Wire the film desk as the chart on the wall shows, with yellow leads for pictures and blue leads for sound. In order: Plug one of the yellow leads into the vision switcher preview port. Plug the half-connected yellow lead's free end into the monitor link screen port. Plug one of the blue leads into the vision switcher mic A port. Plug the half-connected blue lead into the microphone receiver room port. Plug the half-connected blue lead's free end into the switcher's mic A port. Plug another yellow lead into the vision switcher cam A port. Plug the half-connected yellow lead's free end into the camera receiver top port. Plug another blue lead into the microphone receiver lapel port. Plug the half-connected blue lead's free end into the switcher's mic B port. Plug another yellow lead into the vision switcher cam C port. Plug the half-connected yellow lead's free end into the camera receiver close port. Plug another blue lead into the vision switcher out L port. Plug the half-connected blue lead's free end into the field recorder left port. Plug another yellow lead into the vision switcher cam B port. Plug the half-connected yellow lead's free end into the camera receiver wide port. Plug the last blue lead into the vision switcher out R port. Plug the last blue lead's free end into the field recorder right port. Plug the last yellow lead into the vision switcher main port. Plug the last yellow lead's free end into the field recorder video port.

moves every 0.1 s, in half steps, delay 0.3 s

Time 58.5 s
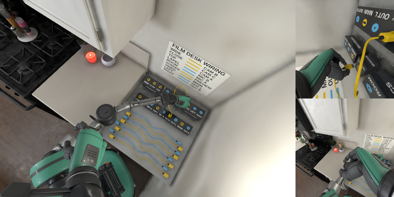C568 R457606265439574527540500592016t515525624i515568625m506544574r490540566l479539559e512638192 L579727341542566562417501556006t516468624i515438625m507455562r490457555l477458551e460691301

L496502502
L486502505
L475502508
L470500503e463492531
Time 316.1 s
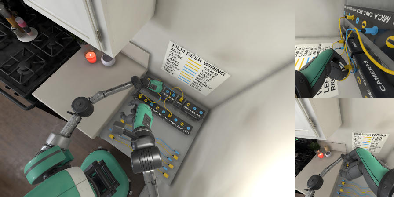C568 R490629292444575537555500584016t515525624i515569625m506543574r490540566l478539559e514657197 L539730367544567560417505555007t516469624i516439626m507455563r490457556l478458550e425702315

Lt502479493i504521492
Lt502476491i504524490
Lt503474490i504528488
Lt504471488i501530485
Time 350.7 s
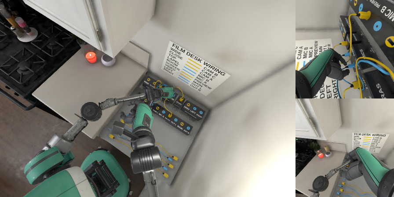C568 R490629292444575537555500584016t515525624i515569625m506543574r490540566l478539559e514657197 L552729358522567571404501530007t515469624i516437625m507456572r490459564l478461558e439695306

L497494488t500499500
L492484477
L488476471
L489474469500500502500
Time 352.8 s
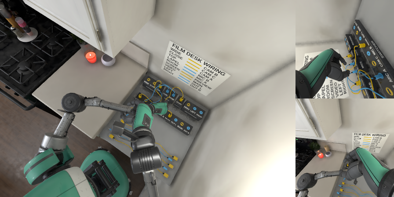C568 R490629292444574537555500584016t515525624i515569625m506543574r490540566l478539559e514657197 L537714325523567571405501530010t515470624i515435625m507456574r490460566l479461559e420683314

L453516410e496492500
L457524418e502496498
L464524431
L472524449
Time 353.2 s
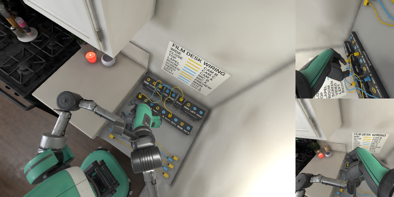C568 R490629292444574537555500584016t515525624i515569625m506543574r490540566l478539559e514657197 L527714306523567571405501530010t515470624i515435625m507456574r490460566l479461559e416680315

L483516466
L491508483
hold
hold
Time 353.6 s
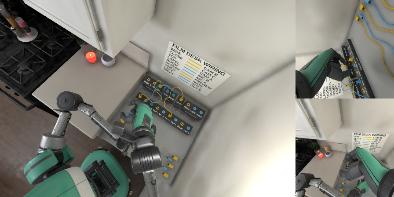C568 R490629292444574537555500584016t515525624i515569625m506543574r490540566l478539559e514657197 L519720291523567571405501530010t515470624i515435625m507456574r490460566l479461559e417680315

hold
B500503504
B500513514
B500527528
B500541542
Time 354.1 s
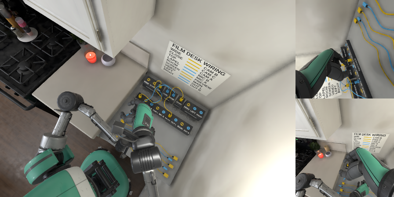C568 R490629292444574537555500584016t515525624i515569625m506543574r490540566l478539559e514657197 L518721289522567571405500530010t515470624i515435625m507456574r490460566l479461559e417680314

B499550552
B499554557
R494498499500500500500 B499553556
B499548551
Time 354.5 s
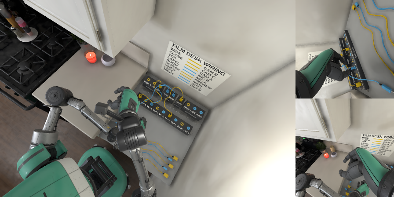C568 R473629307441574532547500588016t515525624i515569625m506543574r490540566l478539559e507657212 L501721307515567573402500521010t515470624i515435625m507456574r490460566l479461559e402680322

B499539541
B499526528
B500512513
hold
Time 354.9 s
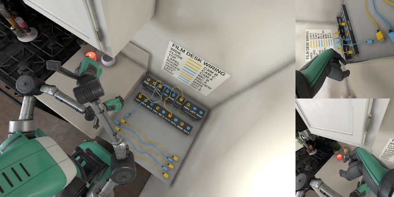C568 R438629332437575521532500595016t515525624i515569625m506543574r490540566l478539559e488657243 L466721336504567574400500505010t515470624i515435625m507456574r490460566l479461559e366680334

hold
L506500499500500502500
hold
hold
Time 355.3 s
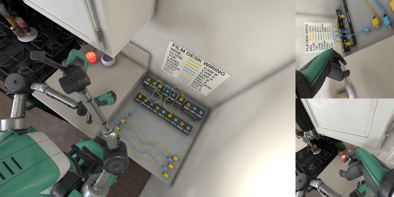C568 R431629335436574519529500596016t515525624i515569625m506543574r490540566l478539559e480657252 L458721341501567574400500502010t515470624i515435625m507456574r490460566l479461559e354680336

hold
hold
hold
hold
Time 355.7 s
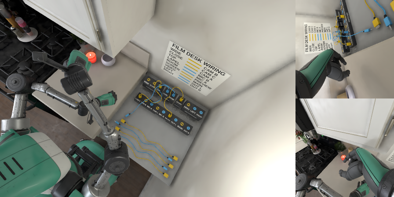C568 R430629336436574519529500596016t515525624i515569625m506543574r490540566l478539559e481657251 L458721341501567574400500502010t515470624i515435625m507456574r490460566l479461559e355680336

hold
R504512498500496500500t500501500 L487476483
R514526497500492500500 L477456462
R527542494500488500500i500499500 L467466441
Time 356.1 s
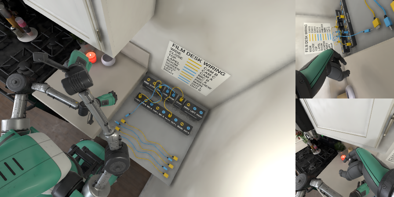C568 R431629335436574519529500596016t515525624i515569625m506543574r490540566l478539559e481657251 L458721341501567574400500502010t515470624i515435625m507456574r490460566l479461559e355680336

R533554493500484500500i499500500 L460496430
R541572493500482500500t500505499i500495499m500500499 L463524439e498494498
R547582492500482500500t500501500i500499500m499500500 L473540460
R551588490500482500500 L488530479
